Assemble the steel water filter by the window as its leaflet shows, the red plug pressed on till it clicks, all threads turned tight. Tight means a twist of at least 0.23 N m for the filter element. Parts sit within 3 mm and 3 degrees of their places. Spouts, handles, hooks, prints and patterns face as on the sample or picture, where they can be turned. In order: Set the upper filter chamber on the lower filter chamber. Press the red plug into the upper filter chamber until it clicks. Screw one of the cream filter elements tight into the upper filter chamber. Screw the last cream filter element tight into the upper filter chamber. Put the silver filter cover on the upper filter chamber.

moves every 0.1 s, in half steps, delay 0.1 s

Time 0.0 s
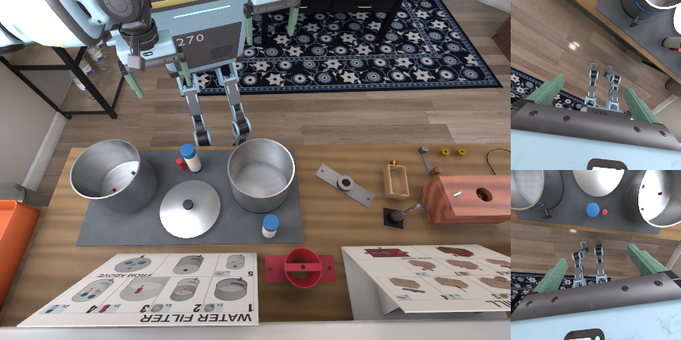C564 R444610363500600500406500466110e369571360 L511603403500600500406500467110e579563439

hold
R501492502e506518490 L500492500e502510490
R499474503e518538478 L499476503497500499500e502516477
R501458502497500499500e527538478 L499458503e498508474
R500452500e527524487 L500452500e495496480
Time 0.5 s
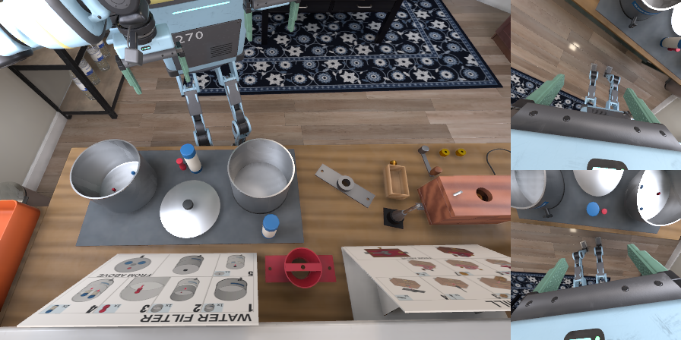C564 R444605363500600500406500466110e371575358 L511599403501600498406500467110e579565437

R498460501e526516494 L500460500e492496484
R500474500503500501500e514502502 L502474499e493502486
R502496499504500503500e506500504 L501494497503500501500e495518485
R501506497 Le496518487
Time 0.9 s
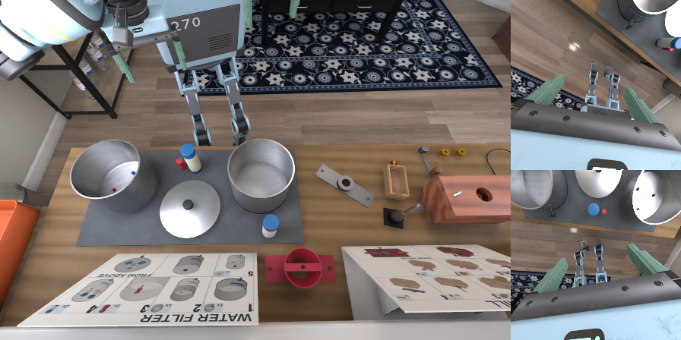C564 R444598363500600500406500466110e375578356 L511591403500600499406500467110e578565433

L501504497502500499500
R500498500
hold
hold
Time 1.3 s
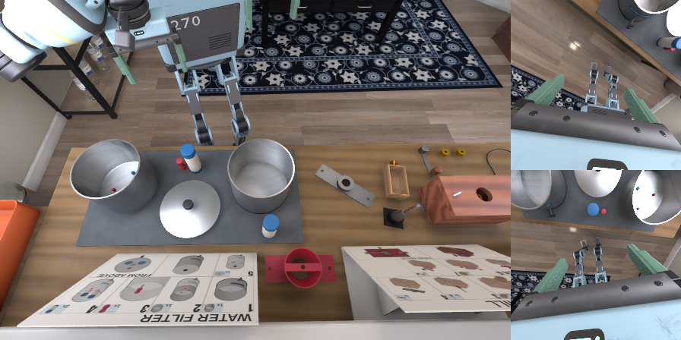C564 R444598362500600500406500466110e376578356 L511592403500600500406500467110e577567432

B501502498
B503506495
B506510490
B509514486
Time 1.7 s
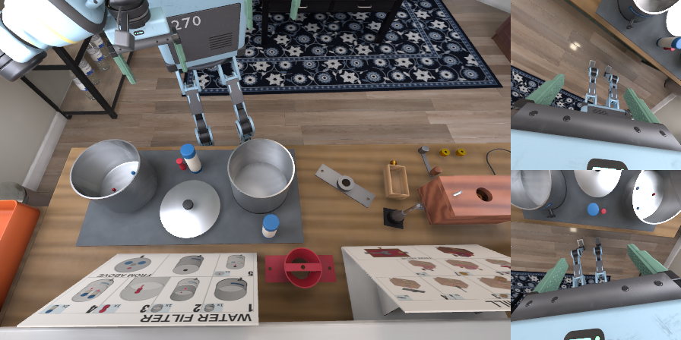C564 R444598362500600500406500467110e376578357 L512592402501600500405500468110e578567431

B511518482
B514522478
B516526475
B517529472
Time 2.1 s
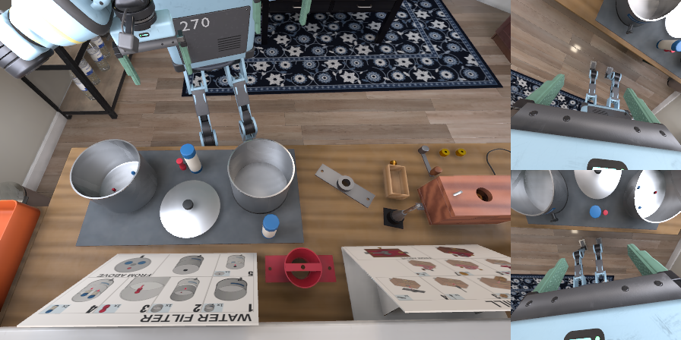C564 R448598361500600500404500473110e379578359 L517592396501600500404500473110e584567422

B519531470
B521533467
B522534465
B523536464
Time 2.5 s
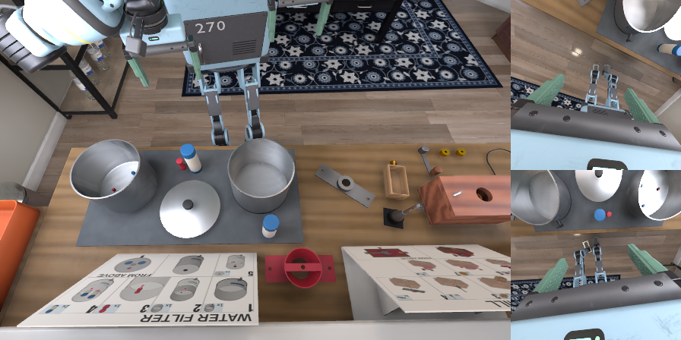C564 R454598358500600500402500482110e385578362 L526592386500600500402500482110e595567406

B523537464
B523537463
B523537463
B523536464
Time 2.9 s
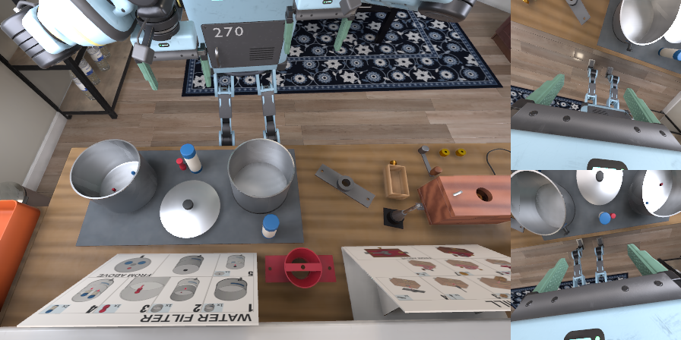C564 R460598353500600500400500493110e391578365 L535592374500600500400500493110e605567386

B523535465
B522533466
B520531469
B518529471
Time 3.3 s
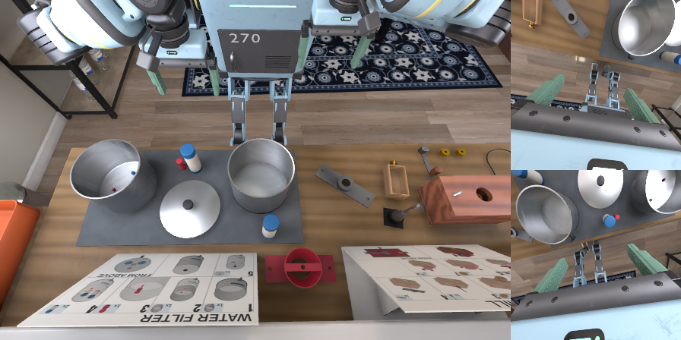C564 R465598348500600500400500503110e398578368 L542592361500600500400500504110e613567365

B516526474
B513523477
B511519481
B509515485
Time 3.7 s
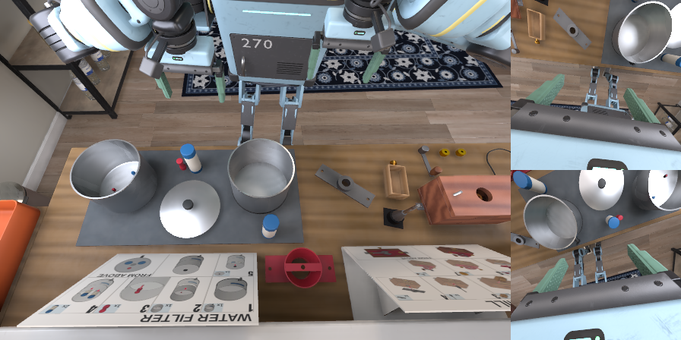C564 R468598345500600501401500511110e403578369 L546592351500600500401500512110e617567350

B507511489
B504507493
hold
hold
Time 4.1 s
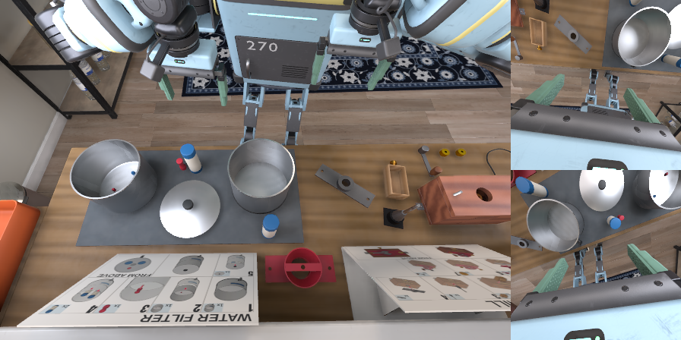C564 R469598343500600501401500514110e406578370 L547592347500600500401500515110e619567343

hold
hold
hold
hold
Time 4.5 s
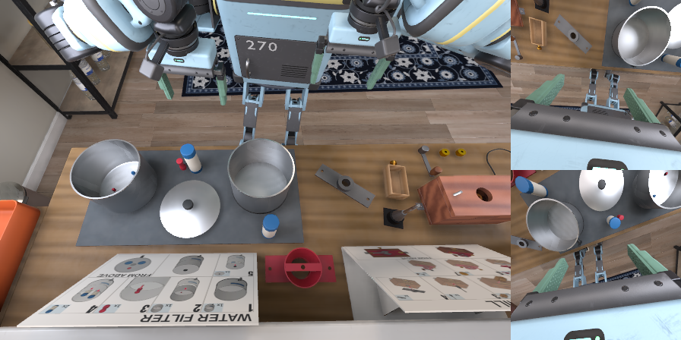C564 R469598343500600500401500514110e406578370 L547592348500600500401500514110e619567343

hold
hold
R484500508e484490517 L493510490500500500460e500494500
R467500519e464480536 L486524476500500500460e497490504
R447498529e448474557 L475538459500500500460e495480503
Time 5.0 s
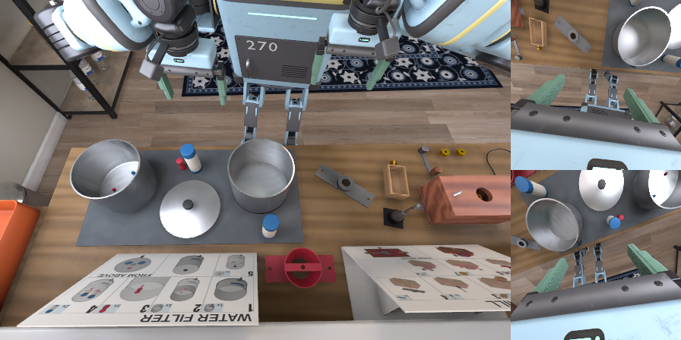C564 R468598344500600501401500514110e405577371 L547593347500600500401500514101e619567343

R434500538e440474572 L466548445500500500469e489480501
R427500541e439476584 L462556436e477498489
R425500542e444482589 L462562432e467522479
R425498542e449486590 L460564428e461532475
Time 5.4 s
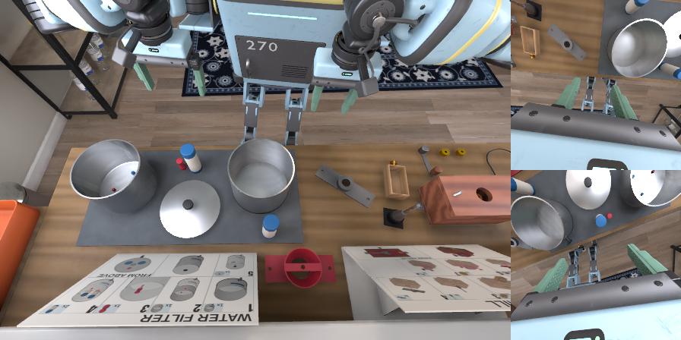C564 R455599352500600500401500514110e392572386 L540603336501600500401501514056e616564342

R425500542e456500587 L458566429e459534476
R425498542e461514580 L459564431
R426500544e467522577 L459564431
R426500544 L459564431
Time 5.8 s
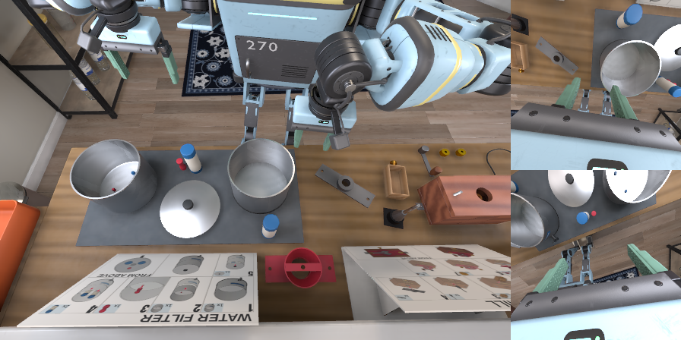C564 R439598361500600500401500514110e383572405 L531616321500600500401500514056e607571337

R428500540 L458564429
R442500531 L458564429
R460500522 L459566431
R481500512 L461566435
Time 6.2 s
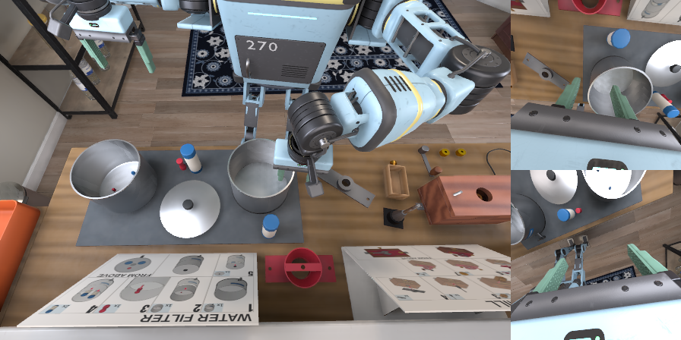C564 R424599369500600500401500514110e378577420 L522630306500600500401500514056e595579333

R495500503 L462566438
L467558447
L473548460
L482536473
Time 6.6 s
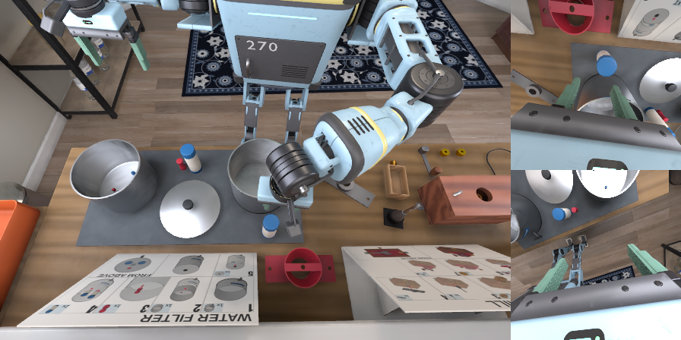C564 R421598371499600501401499514110e377578423 L514644293500600500401500514056e581587332

L489524483
L496510491
hold
L498500501
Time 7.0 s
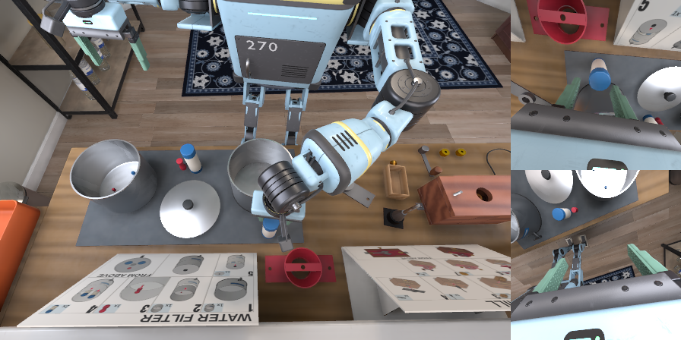C564 R421598371499600501401499514110e377578423 L512649288500600500401500514056e576590332

hold
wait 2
L492510497500500500508
L487520496
L489528496
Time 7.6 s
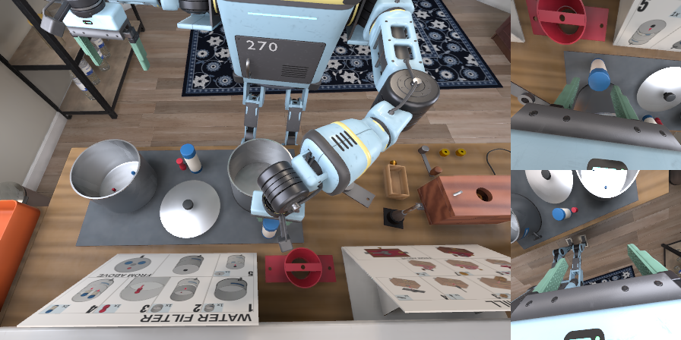C564 R421598371499600501401499514110e377578423 L511649288500600500401500514059e575591332

L497532499
L500530500
L500522500
L500510500
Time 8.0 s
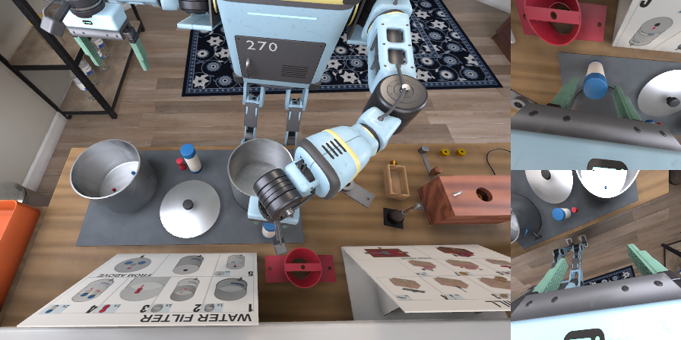C564 R421598371499600501401499514110e377578423 L510656288500600500401500514064e573595333

hold
L500500500
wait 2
L500500500500500500460
L502500499500500500460
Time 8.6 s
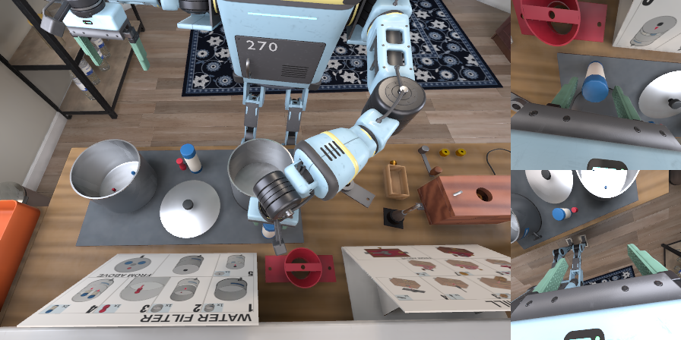C564 R421598371499600501401499514110e377578423 L509658288500600500401500514064e573595333

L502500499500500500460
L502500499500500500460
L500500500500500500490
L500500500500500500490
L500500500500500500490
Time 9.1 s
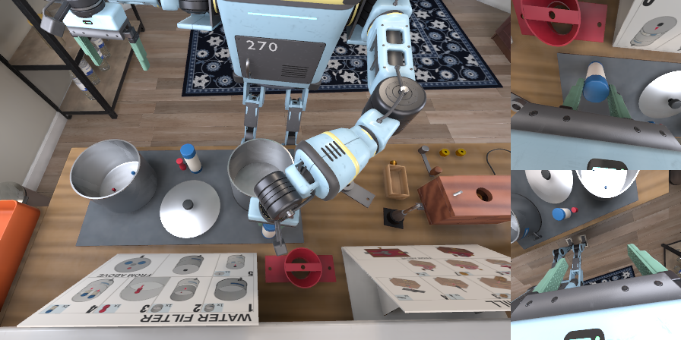C564 R421598371499600501401499514110e377578423 L510658288499600500401499514042e573595333

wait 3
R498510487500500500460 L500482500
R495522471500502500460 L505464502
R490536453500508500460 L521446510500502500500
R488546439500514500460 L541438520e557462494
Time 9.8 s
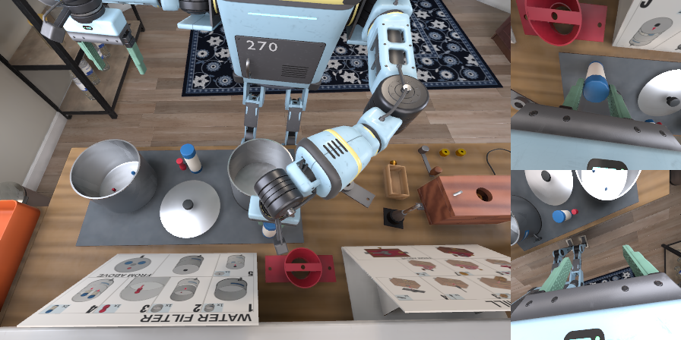C564 R421601368500600501401499515087e377579422 L510654288500600500401500514043e574594333

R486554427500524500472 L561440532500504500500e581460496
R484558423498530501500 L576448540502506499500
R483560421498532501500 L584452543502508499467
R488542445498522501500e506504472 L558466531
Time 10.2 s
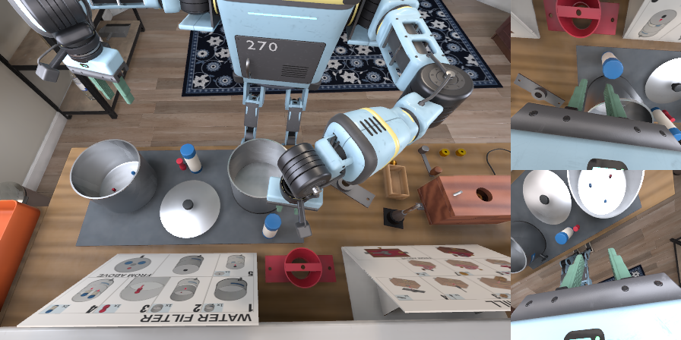C564 R418612353500600501405500530045e378581414 L522642294500600499402500517032e591586332

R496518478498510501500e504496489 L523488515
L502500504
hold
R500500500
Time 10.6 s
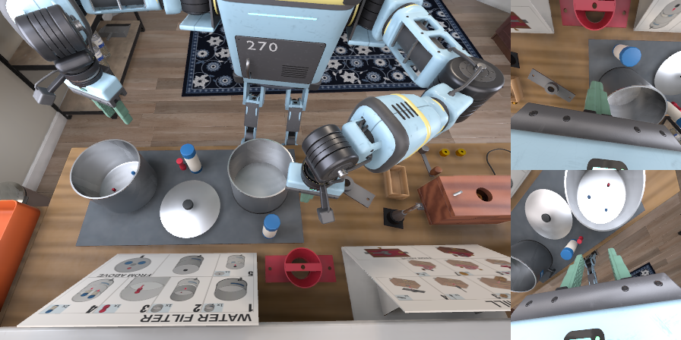C564 R416617346500600500408500540045e379581410 L530637298500600499402500520000e600584333

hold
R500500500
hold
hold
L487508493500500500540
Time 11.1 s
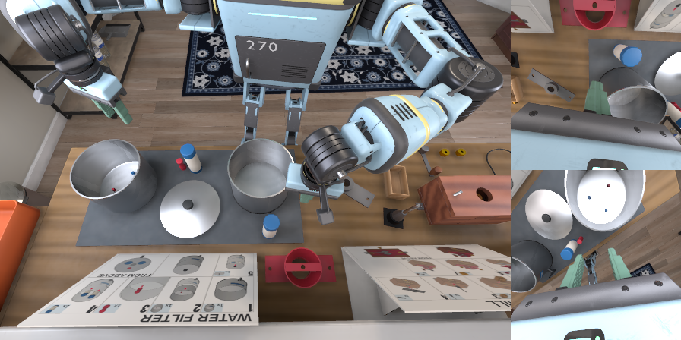C564 R416617346500600500408500540045e379581411 L530637298500600500402500520000e599584333

L471518483500500500540
L450528471500500500540
L436534465500500500534
L436536465
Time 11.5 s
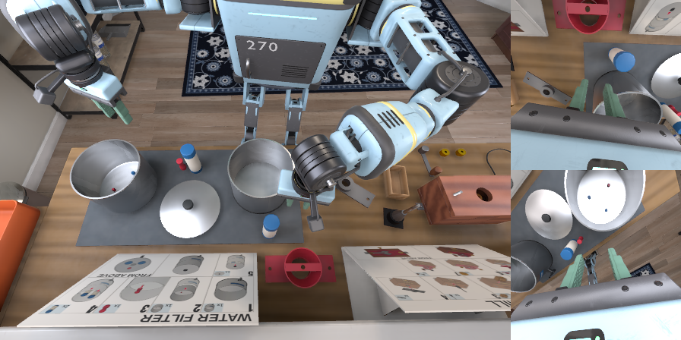C564 R417617346500600500408500540045e379581411 L524641294500600500402500519036e592586332

L446532469
L462522477
L475514486
L487506493
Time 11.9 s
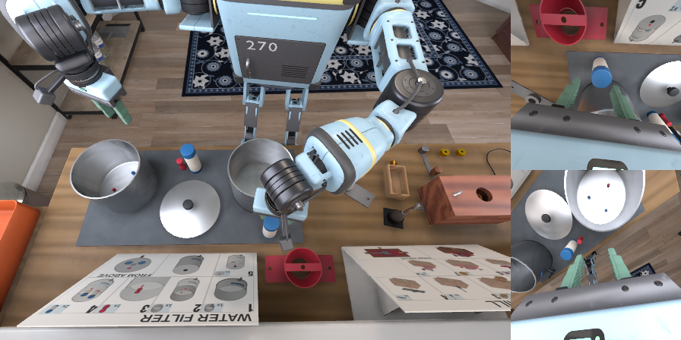C564 R416617346500600500408500540045e379581411 L512647288500600501402500520056e576590332

hold
hold
hold
hold
L498514501500500500508
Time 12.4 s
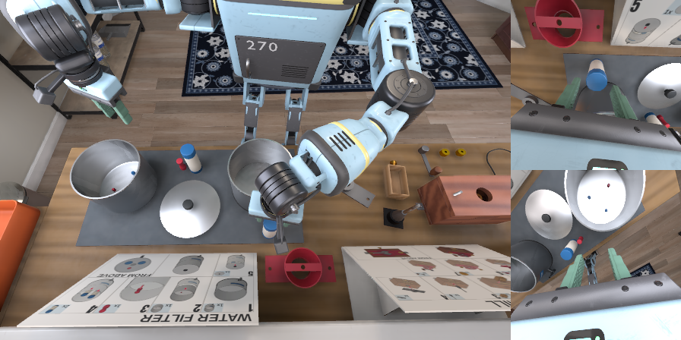C564 R416617346500600500408500540045e379581411 L510648287500600500402500520056e574591333

L498528501
L498536501
L498534501
L498530501
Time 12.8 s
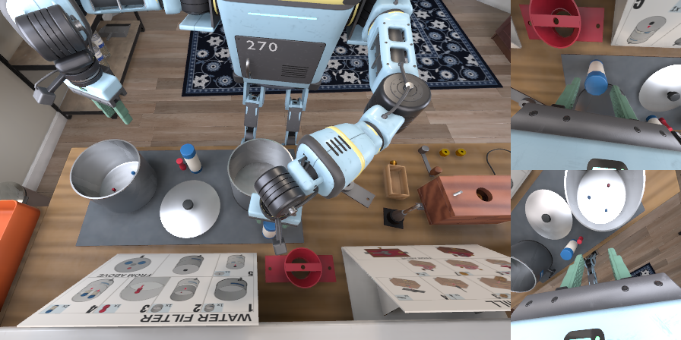C564 R416617346500600500408500540045e379581411 L510653287500600500402500519056e573594333

L500522500e498504501
hold
L500502500
hold
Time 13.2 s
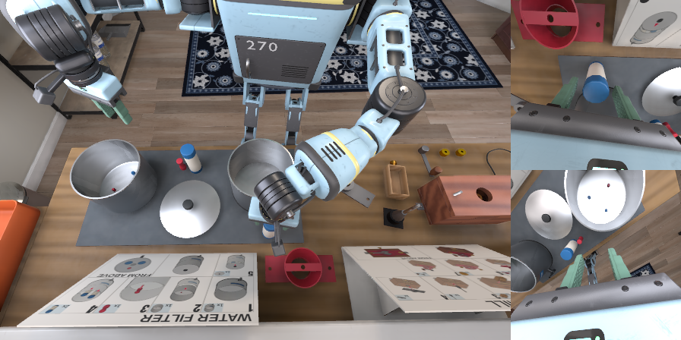C564 R416617346500600500408500540045e379581411 L510658287500600500402500520064e573595333

hold
hold
L500500500500500500460
L500500500500500500460
L500500500500500500460
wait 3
L500500500500500500460
L500500500500500500490
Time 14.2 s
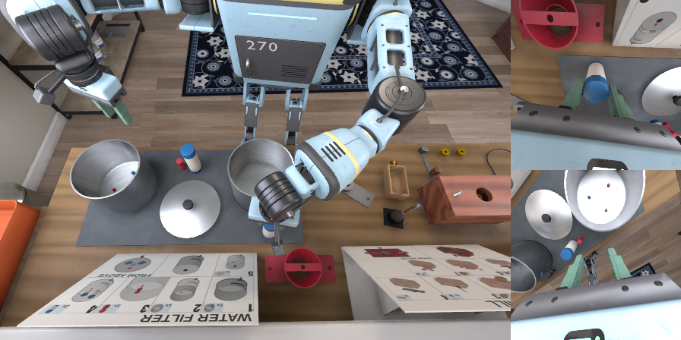C564 R416617346500600500408500540045e379581411 L510658288500600500402500520043e573595333

L500500500500500500490
L500500500500500500490
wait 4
R498510487500502500500 L500482500
R495522471500504500500 L503462501
R489536452500512500500 L517446507
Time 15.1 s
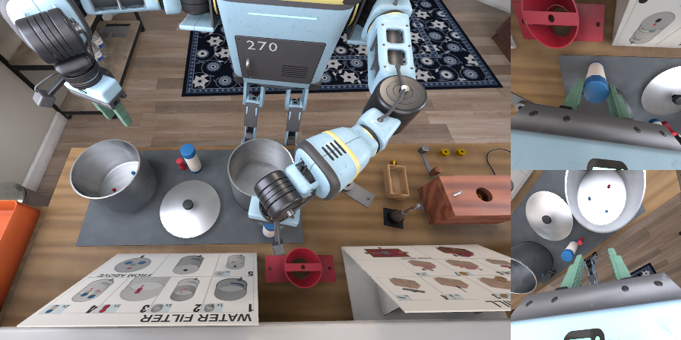C564 R416619344500600500409500541045e379581410 L510655288500600500402500520042e573595333

R487548437500522500500 L536440518
R488556426500530500500 L557436530500502500500
R485560420498532501500 L573442539501506502500e597466501
R485560420499532503500 L584448543501506502500e605468508
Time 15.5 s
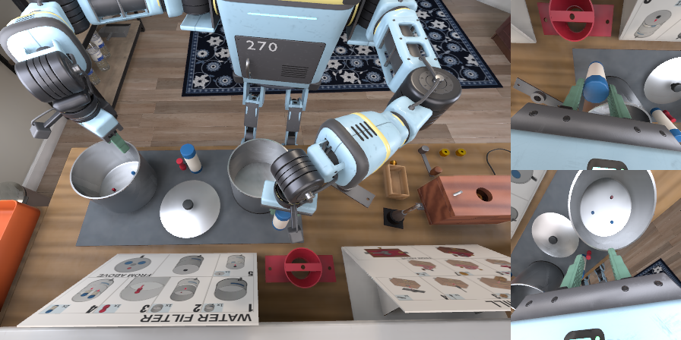C564 R413629330501600501417500556045e382583401 L519643292500600499402500521042e584589332

R485556425498532501500 L588454546502506499500e602474516
R488550435498526501500 L589458547502506499500
R488538448498518501500 L589460547502506499500
R493528463 L589462549502506499500
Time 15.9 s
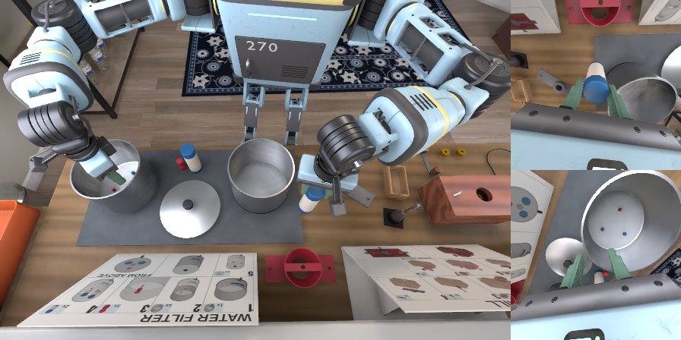C564 R411641314500600501431500572045e388587389 L538633302500600499403500525042e606583335

R495518476 L590464551502506499500
R496508488 L591466548500508500500
L591468548500508500500e588488555
R500500500 L591468548503506501500e583488559
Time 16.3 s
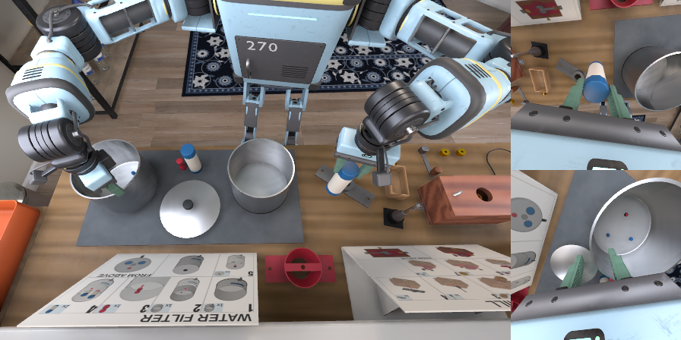C564 R410644310500600500432500573045e391589385 L558626312500600499405500531042e626581344

Re500494500 L592470550503506501500e579492564
L591474548502506499500
L588472546500504500500
R500500500500502500500 L576476540502504499500
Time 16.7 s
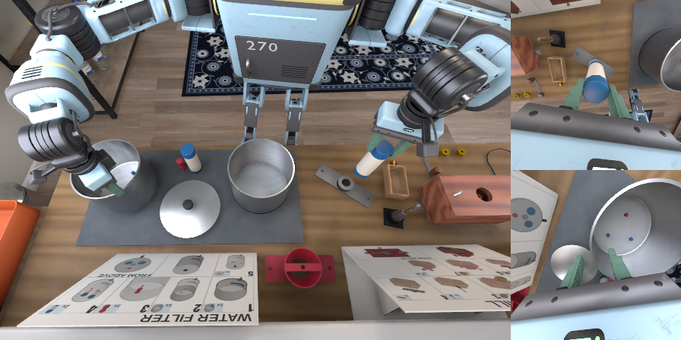C564 R410644310500600500432500573045e391588385 L578620322500600500406500535042e643579357

R500500500 L563480533
L545486522
L528490515500500500500
L513494507
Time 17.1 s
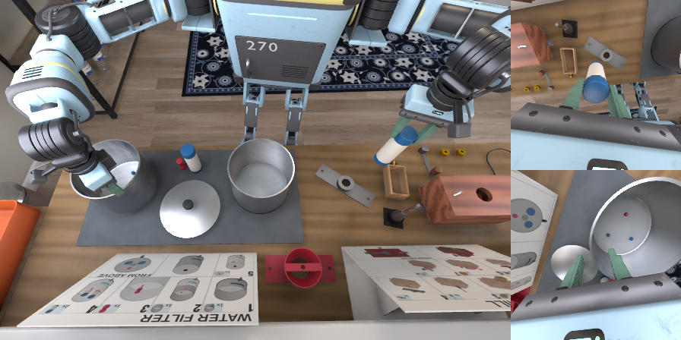C564 R410644310500600500433500574045e391588385 L590616328500600500407500536042e653580369

hold
hold
hold
R507508496
R513520494
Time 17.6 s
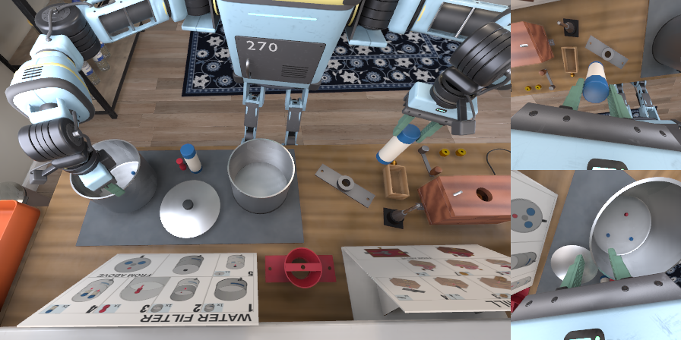C564 R410644310500600500433500574045e391588385 L591616329500600500407500536042e654580371

R511538495
R504548498
R500548500
R498540501
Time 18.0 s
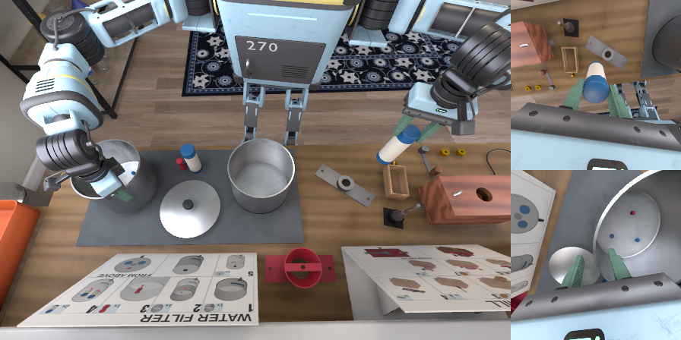C564 R412652309500600500433500574045e392591383 L591616329500600500407500536042e654580371

R500530500
R500522500
hold
R500502500
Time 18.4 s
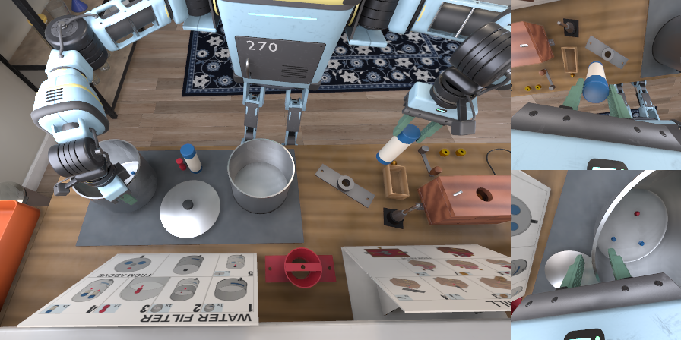C564 R411659309500600500433500574045e393594383 L591616329500600500407500536042e654580371

hold
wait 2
R500500500501498502460
R500500500501498502460
R500500500500500500465
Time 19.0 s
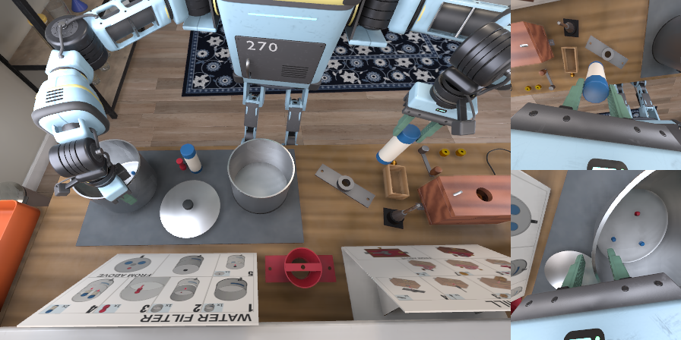C564 R412659309500600500433500574035e393594383 L591616329500600500407500536042e654580371

hold
hold
hold
hold
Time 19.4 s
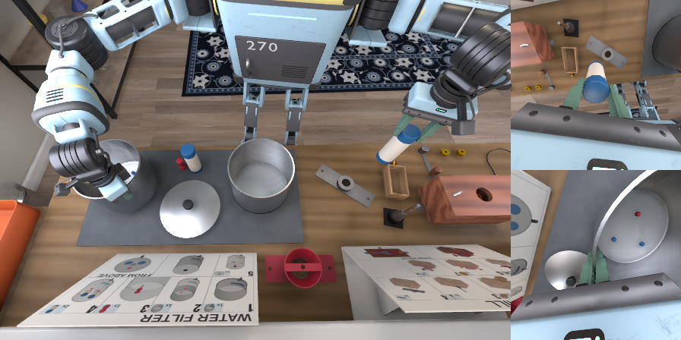C564 R412659309500600500433500574003e393594383 L591616329500600500407500536042e654580371

hold
R498486501
R501468502
R507440501501498502500
R518418504502494504500
R534406510504484503500
